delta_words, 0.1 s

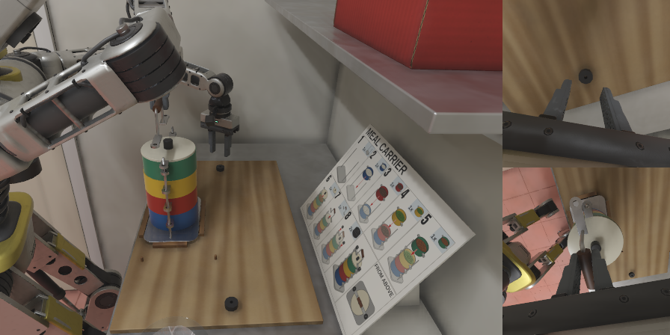R -194 277 758, 0 100 0, 100 0 8, 17. L -78 512 995, 0 100 0, -88 0 47, 42. Base. Camera 599, 2 50 87, 100 -4 0

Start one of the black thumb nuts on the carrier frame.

R right 3 down 2 near 1 tipaway 0 close 17 L right 0
